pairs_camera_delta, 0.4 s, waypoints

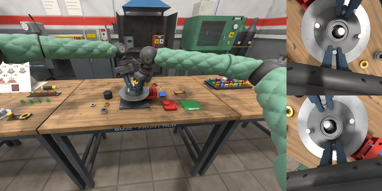R -21 -41 639, -23 71 67, 64 -41 65, 11. L -95 -76 691, 23 91 34, -64 41 -65, 11. Base. Head -6 31. Camera 410, 0 -85 -53

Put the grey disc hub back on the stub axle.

R: position x=+0 y=+0 z=+1 rotation rx=+0.3 ry=-0.3 rz=+0.5 grip=+19 | L: position x=+0 y=+2 z=+2 rotation rx=-0.7 ry=+0.3 rz=-0.4 grip=+19 | base forward=+0 left=+0 turn_left=+0.0
